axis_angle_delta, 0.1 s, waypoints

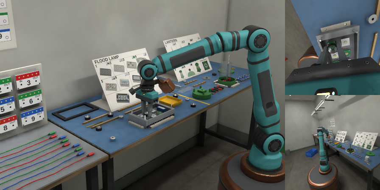R 478 558 60, 0 0 -100, 100 -4 0, 29. Base. Camera -501 1696 730, 62 -70 -36, -75 -66 1

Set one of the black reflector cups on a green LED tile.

position: -0.2 0.0 -1.4; gripper: 1.9
base: 0.0 0.0 0.0
